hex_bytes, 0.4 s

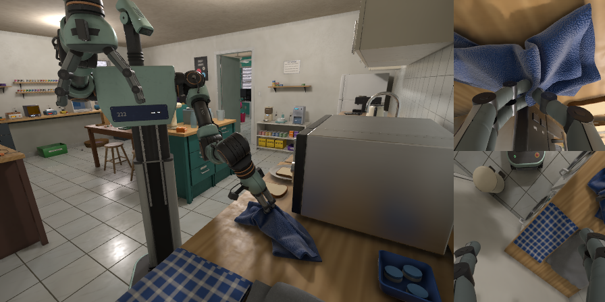R -257 17 466, 0 100 0, 98 0 21, 126, tips 0 -75 146, 12 74 147, -12 74 147. L 115 369 615, 44 87 21, -43 0 90, 1, tips 0 12 146, 12 -6 147, -12 -7 147. Camera 1347, -1 29 96, 100 3 0

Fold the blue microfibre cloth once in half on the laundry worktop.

80080080080080080000080080080080080080080080080085E7D47E57E28417D2FFF800800800800800800800800800
